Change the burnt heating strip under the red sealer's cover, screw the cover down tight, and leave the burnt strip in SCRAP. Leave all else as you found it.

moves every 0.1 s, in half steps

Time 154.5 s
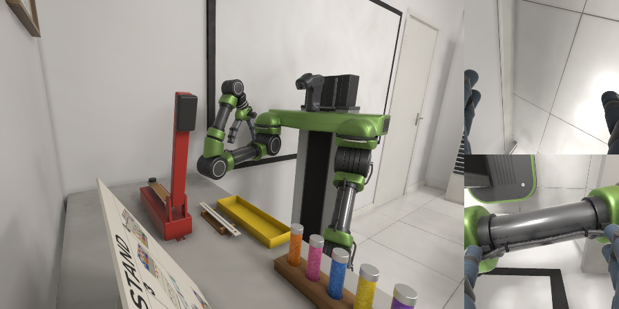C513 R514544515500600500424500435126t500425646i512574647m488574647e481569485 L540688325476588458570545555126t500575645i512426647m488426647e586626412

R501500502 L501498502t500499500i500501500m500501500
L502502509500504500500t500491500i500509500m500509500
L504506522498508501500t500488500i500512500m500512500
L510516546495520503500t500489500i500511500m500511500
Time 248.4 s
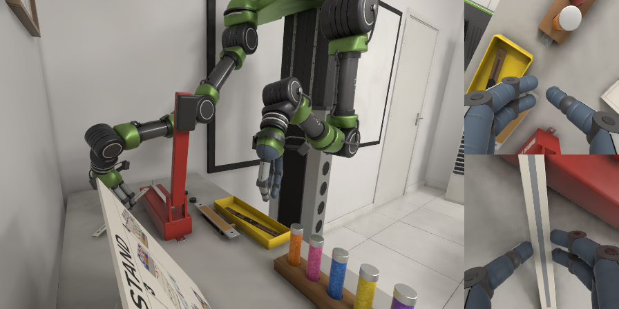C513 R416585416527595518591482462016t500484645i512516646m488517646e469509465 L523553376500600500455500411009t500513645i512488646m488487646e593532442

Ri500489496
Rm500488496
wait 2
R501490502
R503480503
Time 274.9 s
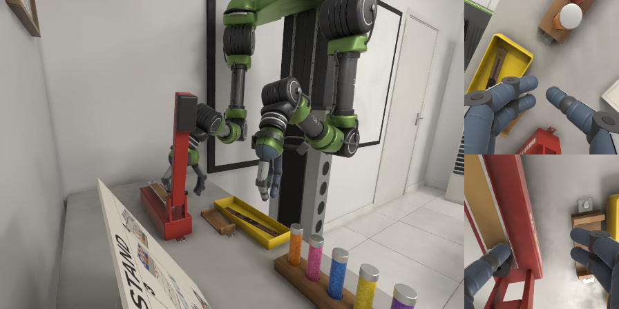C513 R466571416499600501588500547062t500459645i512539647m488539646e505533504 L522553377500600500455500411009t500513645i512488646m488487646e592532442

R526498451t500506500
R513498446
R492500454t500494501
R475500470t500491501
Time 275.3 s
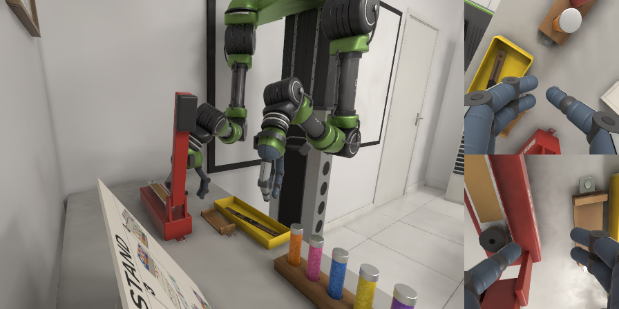C513 R469570408500600500587500549053t500469644i512539647m488539646e504532499 L524553376500600500455500411009t500513645i512488646m488487646e592532442

R466502488t500489502
R463500506t500488502
R464500523t500487501
R470502541t500489500
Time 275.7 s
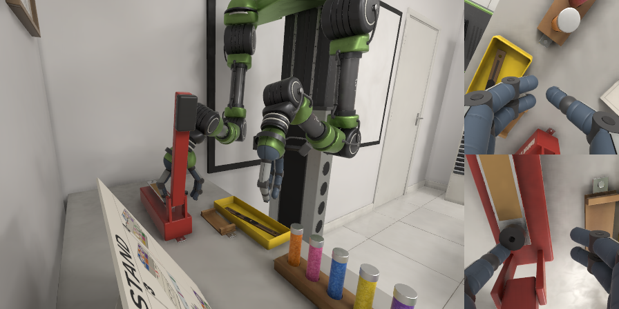C513 R464570407500600500587500550067t500455646i512539647m488539646e503531497 L523554376500600500455500411009t500513645i512488646m488487646e592532441

R482502551
R497500549t500501500
R509498542t500505500
R520498526t500506500
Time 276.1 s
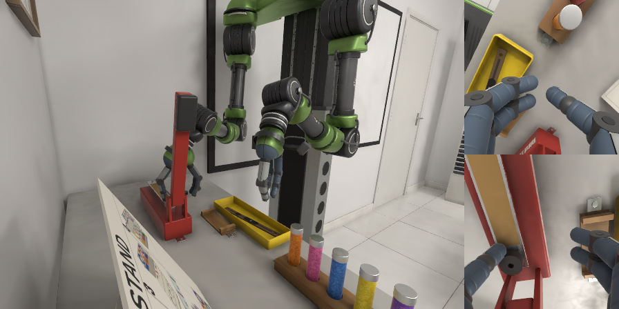C513 R462570414500600500587500549069t500453646i512539647m488539646e504532503 L523553377500600500455500411009t500513645i512488646m488487646e592532442

R528500510t500507500
R534500491t500507500
R536500477t500507500
R531498463t500507500
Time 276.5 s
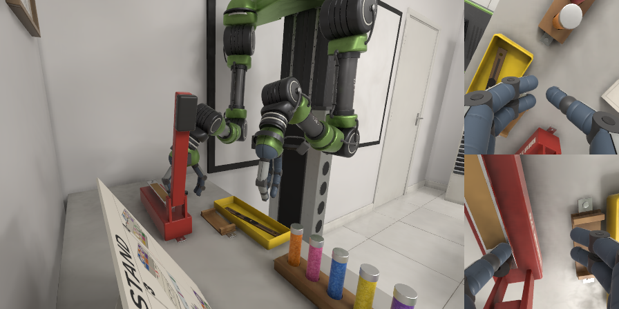C513 R466571415499600501588500547061t500460645i512539647m488539646e505533504 L522553377500600500455500411009t500513645i512488646m488487646e592532442

R526498451t500505500
R511498447t500499500
R492500456t500493501
R475500470t500491501
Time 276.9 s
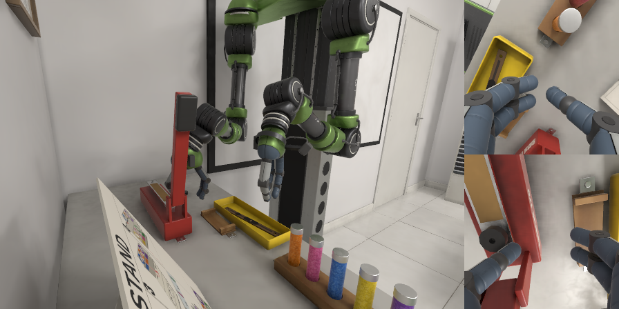C513 R469570408500600500587500549053t500469645i512539647m488539646e504532499 L523554376500600500455500411009t500513645i512488646m488487646e592532441

R466502488t500489501
R457500505t500487501
R456500515t500487500
R463500521t500490500
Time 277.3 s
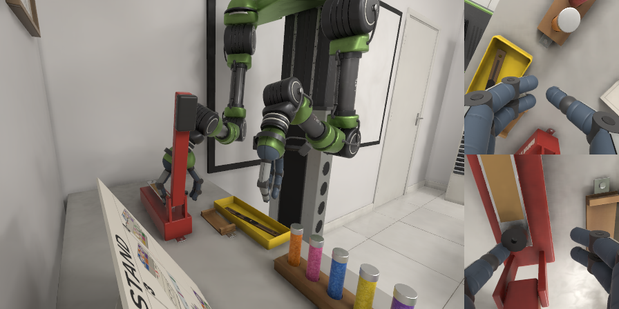C513 R463571407500600500587500550066t500455645i512539647m488539646e503531497 L523554376500600500455500411009t500513645i512488646m488487646e592532441

hold
Rt500501500
Rt500505500
hold
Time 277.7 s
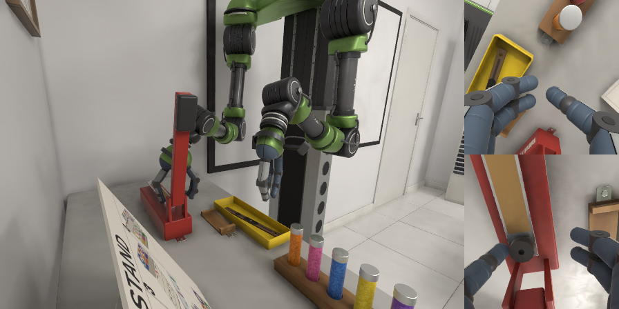C513 R461571408500600500587500549065t500457645i512539647m488539646e502532498 L523553376500600500455500411009t500513645i512488646m488487646e592532442

Rt500504500
Rt500503500
Rt500503500
R503500505t500503500
R508500508t500503500
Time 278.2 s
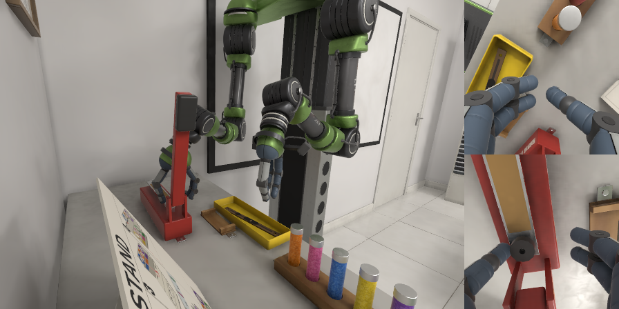C513 R461571408500600500587500549063t500458646i512539647m488539646e502531498 L523553376500600500455500411009t500513645i512488646m488487646e592532442

R510500517
R506500529t500504500
R508500540t500506500
R511500543t500508500
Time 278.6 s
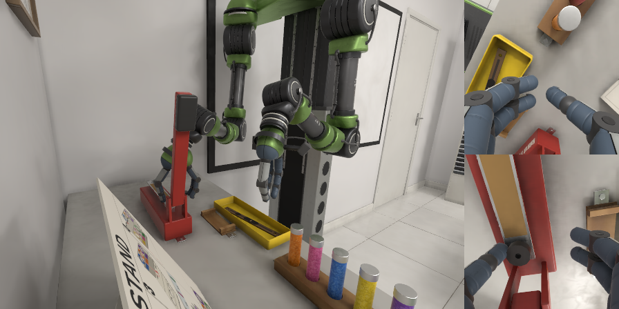C513 R461571411500600500587500549067t500455646i512539647m488539646e503532500 L523554376500600500455500411009t500513645i512488646m488487646e593532442

R521500537t500509499
R529500521t500510499
R535498501t500509499
R538498484
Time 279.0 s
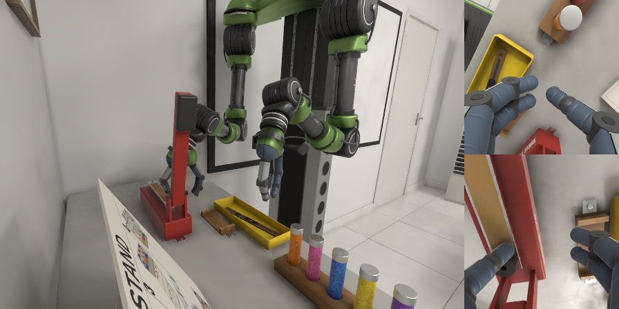C513 R464571415500600500587500549059t500462645i512539647m488539646e505533505 L523553377500600500455500411009t500513645i512488646m488487646e592532442

R533498470
R526498459t500500501
R510500457t500496501
R496500462t500493501
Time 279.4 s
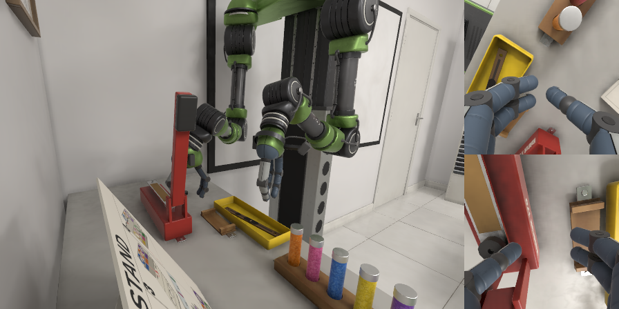C513 R469571411500600500587500549052t500470645i512539647m488539646e504532501 L523553376500600500455500411009t500513645i512488646m488487646e592532441

R481500470t500490501
R472500482t500488501
R464500496t500486501
R461500514t500484501
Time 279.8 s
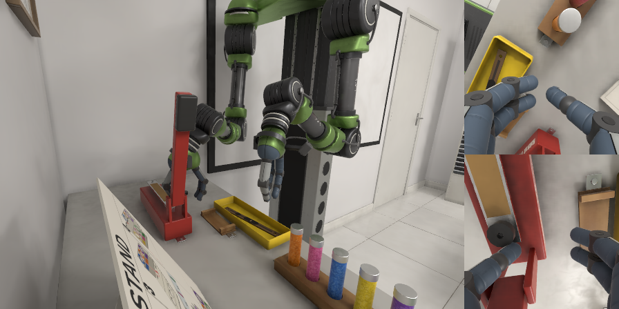C513 R467571406500600500587500550054t500467645i512539647m488539646e503531497 L523554376500600500455500411009t500513645i512488646m488487646e592532441

R464500531t500484501
R471502550t500490500
R489500553
R504498545t500501500
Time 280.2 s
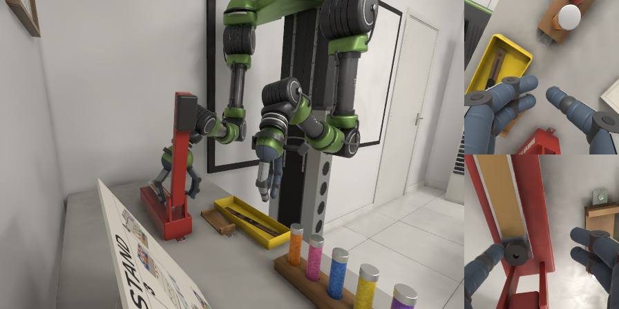C513 R462571411500600500587500549071t500451645i512539647m488539646e503532501 L522553376500600500455500411009t500513645i512488646m488487646e592532442

R516498532t500505500
R525498515t500508500
R538500504t500508500
R553500496t500509500
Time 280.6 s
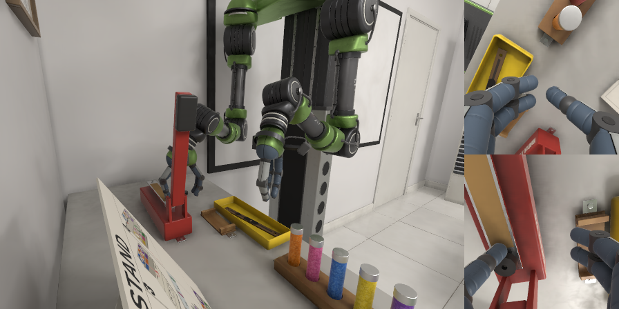C513 R464571415500600501587500548068t500454645i512539647m488539646e505533505 L523553376500600500455500411009t500513645i512488646m488487646e592532442

R559500483t500509500
R549498460t500507500
R521498446
R488498447t500499500
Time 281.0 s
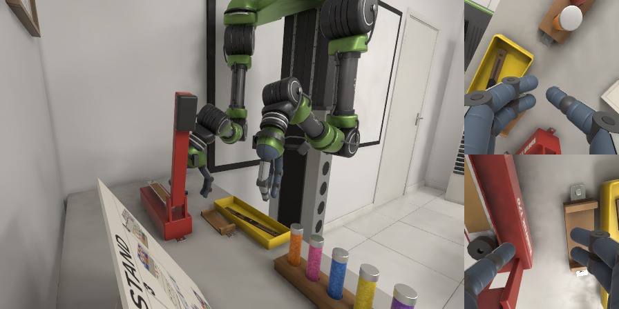C513 R471571411500600500587500549059t500463646i512539647m488539646e505532502 L523553376500600500455500411009t500513645i512488646m488487646e592532442

R463498461t500497500
R455498481
R458498503
R461498520
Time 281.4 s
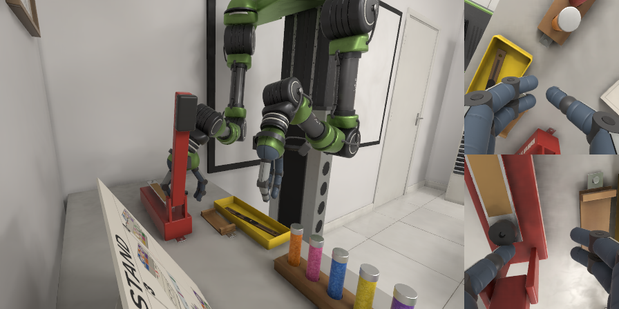C513 R466571406500600500587499550059t500463645i512539647m488539646e503531497 L523554376500600500455500411009t500513645i512488646m488487646e593532441

R467500534t500496500
R473502551
R486502556
R501500554t500505500
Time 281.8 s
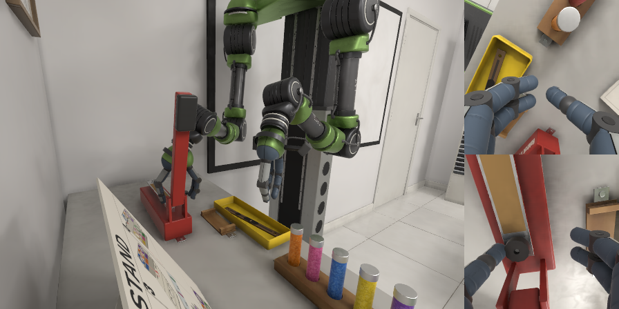C513 R462571410500600500587500550068t500453645i512539647m488539646e503532500 L523554376500600500455500411009t500513645i512488646m488487646e592532442

R516500540t500507500
R529498521t500508500
R537500510t500507500
R543500510
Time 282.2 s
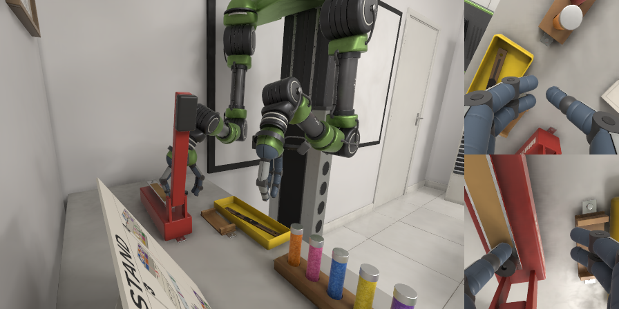C513 R464571415500600500587500549061t500460646i512539647m488539646e505533505 L523553377500600500455500411009t500513645i512488646m488487646e592532442

R531500517t500503500
R506498524
R467498520t500499500
R436498499t500497500
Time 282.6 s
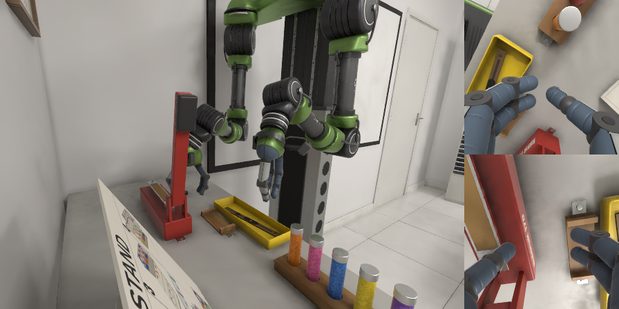C513 R467571418500600500587500549059t500463646i512539647m488539646e506533508 L523553376500600500455500411009t500513645i512488646m488487646e592532441

R431498464
R451500430
R476498423
R493498444
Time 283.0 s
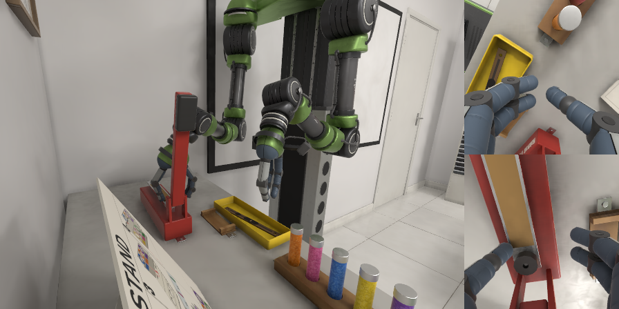C513 R458571410500600501587499549062t500460646i512539647m488539646e502532499 L523553376500600500455500411009t500513645i512488646m488487646e592532441

hold
R502498492
hold
hold
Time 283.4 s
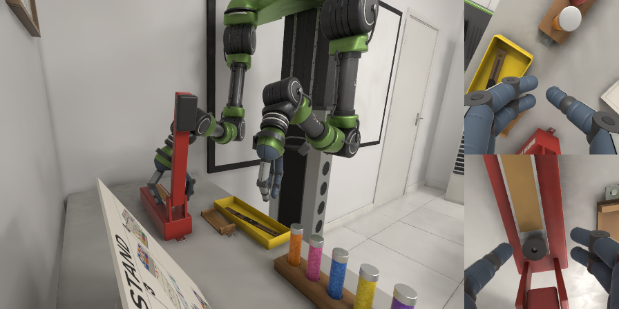C513 R458571407500600500587500549062t500460646i512539647m488539646e501531496 L523553376500600500455500411009t500513645i512488646m488487646e593532442

hold
R498500499500502500500t500508500i500492500m500492500
R495500496500500500500t500512500i500488500m500488500
R493498496500488500500t500512500i500488500m500488500
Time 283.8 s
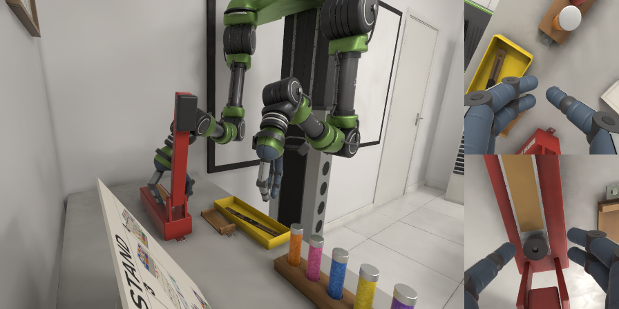C513 R458571406500600500587500549050t500466646i512533647m488533647e501531495 L523553376500600500455500411009t500513645i512488646m488487646e592532442

R494498498498470499500t500512500i500488500m500488500
R494498498498456499500t500512500i500488500m500488500
R494498498498448499500t500512500i500488500m500488500
R495498496500446500500t500504499i500498499m500498499
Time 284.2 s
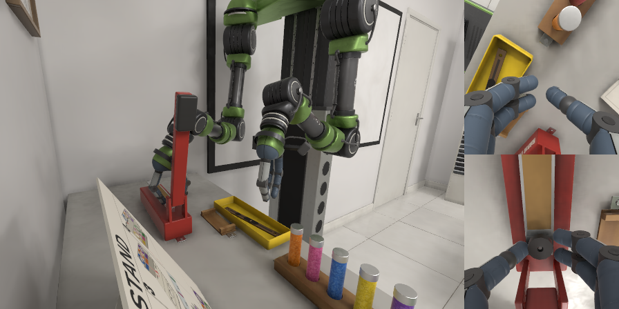C513 R457571406500600500577500563023t500479646i512519647m488519647e501531496 L523553376500600500455500411009t500513645i512488646m488487646e592532442

R497498497500448500500t500514493i500492496m500492496
R498498499499462502500t500525486i500483491m500483492
Rt500532480i500475487m500475488
R500496500498490499500t500530482i500475488
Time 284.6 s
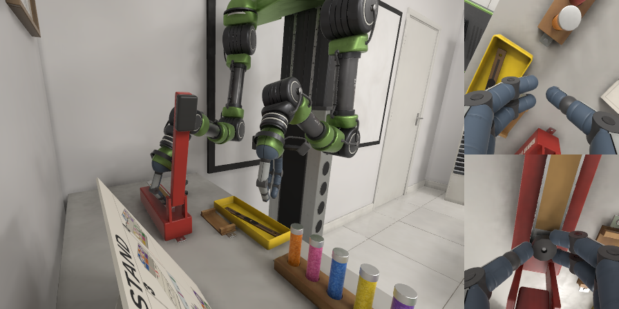C513 R456571405500600501561500579016t500484643i512517645m488517645e500531497 L523553376500600500455500411009t500513645i512488646m488487646e592532442

R502496501498496499500t500531482i500473488m500473487
Rm500472487
hold
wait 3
R502496501499502502500
